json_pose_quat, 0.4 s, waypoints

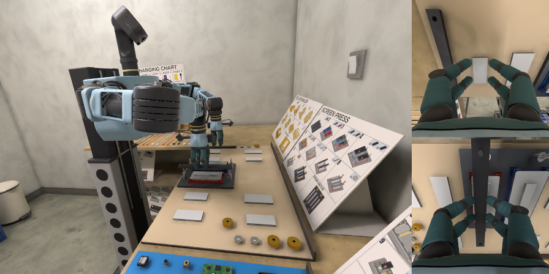R 320 -60 91, -1 0 -100, -1 100 0, 17, tips 19 -16 130, 19 17 131, -19 17 131, -19 -17 131. L 341 256 62, 0 -1 -100, -1 -100 1, 29, tips 19 22 131, 19 -23 131, -19 -22 131, -19 22 131. Base. Camera 494 -720 410, -21 93 -29, 98 19 -9
{"right": {"position": [0.320, -0.060, 0.091], "rotation": [0.004, 0.003, -1.000, 0.002], "gripper": 0.017, "thumb": [0.019, -0.016, 0.130], "index": [0.019, 0.017, 0.131], "middle": [-0.019, 0.017, 0.131], "ring": [-0.019, -0.017, 0.131]}, "left": {"position": [0.341, 0.256, 0.062], "rotation": [0.005, 1.000, -0.007, 0.002], "gripper": 0.029, "thumb": [0.019, 0.022, 0.131], "index": [0.019, -0.023, 0.131], "middle": [-0.019, -0.022, 0.131], "ring": [-0.019, 0.022, 0.131]}, "base": [0.000, 0.000, 0.000]}

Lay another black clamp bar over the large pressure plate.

{"right": {"position": [0.320, -0.048, 0.090], "rotation": [0.003, 0.003, -1.000, -0.003], "gripper": 0.002, "thumb": [0.019, -0.009, 0.128], "index": [0.019, 0.005, 0.126], "middle": [-0.019, 0.004, 0.126], "ring": [-0.019, -0.005, 0.126]}, "left": {"position": [0.342, 0.328, 0.052], "rotation": [0.000, 1.000, -0.003, 0.000], "middle": [-0.019, -0.023, 0.131], "ring": [-0.019, 0.023, 0.131]}}
